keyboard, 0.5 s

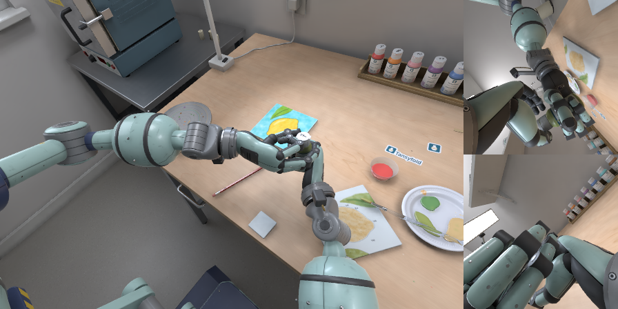R 30 462 381, -72 -1 69, 69 0 72, 12, tips 15 8 124, 20 35 73, 6 34 72, -9 31 67. L 74 417 335, 89 11 44, -45 2 89, 40, tips 15 -18 124, 24 -74 126, 6 -74 125, -10 -40 67. Camera 1354, -14 78 61, 98 18 0

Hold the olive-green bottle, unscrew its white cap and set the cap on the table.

R> z2 L> w3 i1 e11 l2 x1 ring 0 0 -1
